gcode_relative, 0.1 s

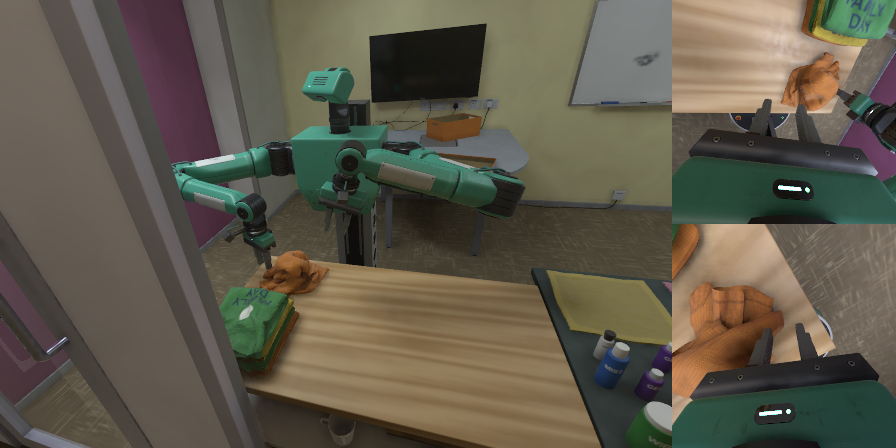R 429 -184 855, -1 1 -100, -42 -91 0, 34. L 467 89 1033, 1 -27 -96, 0 -96 27, 37. Base. Camera 1184 332 1458, -83 -28 -48, -28 96 -7

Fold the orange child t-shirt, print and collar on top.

T1 G91 G1 X1.0 Y-0.2 Z-4.9
